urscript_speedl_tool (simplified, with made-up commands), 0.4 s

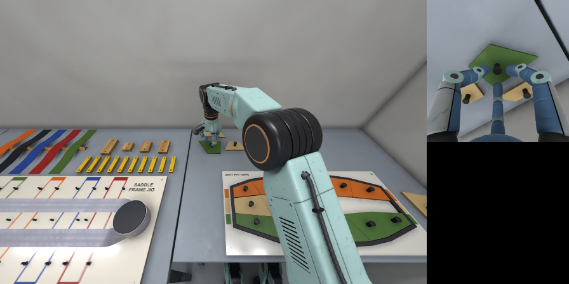R -9 509 502, 0 100 1, -26 -1 97, 31, tips 0 -24 147, 20 12 147, -20 12 147. Base. Head 0 46. Camera 562, 0 72 69, 100 0 0

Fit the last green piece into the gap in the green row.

speedl(in_tool([-0.001, -0.003, 0.021, 0.00, 0.00, 0.00]), a=5)
rq_move(203)
set_thumb([0.000, 0.007, 0.000])
set_index([-0.005, -0.004, 0.000])
set_middle([0.008, -0.005, 0.000])
set_base([0.000, 0.000, 0.000])
set_head([0.00, 0.00])
